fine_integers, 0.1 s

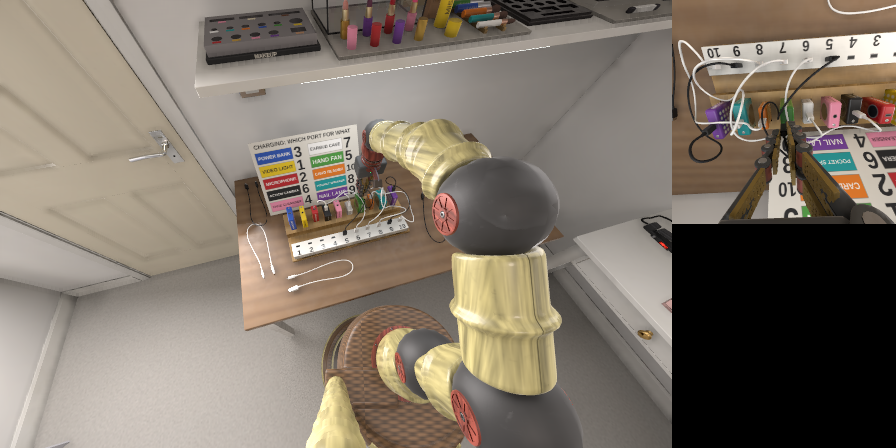R 592 93 155, 15 4 -99, -26 97 0, 10. Base. Camera 44 192 821, 51 0 -86, 1 -100 0
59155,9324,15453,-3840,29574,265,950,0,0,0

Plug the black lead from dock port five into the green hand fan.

58850,9723,15365,-3842,29580,279,68,2,-5,-3
